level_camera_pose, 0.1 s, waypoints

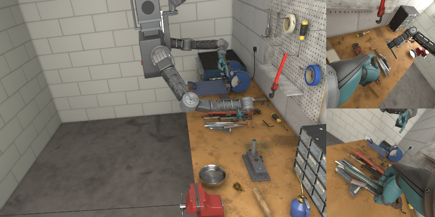R 416 924 1456, 2 99 17, 9 -17 98, 30, tips 16 19 124, 21 64 126, 4 64 125, -12 66 121. L 325 700 1806, -76 51 -41, -65 -59 48, 0, tips 25 -84 87, 27 -144 97, 5 -40 64, -10 -37 59. Camera 1061, -5 48 88, 99 11 0
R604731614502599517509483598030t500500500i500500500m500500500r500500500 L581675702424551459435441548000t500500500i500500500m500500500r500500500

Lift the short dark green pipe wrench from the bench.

R604724621502596527508473596016t501532490i499482493m500491496r499497499 L581675701424551459434442548000
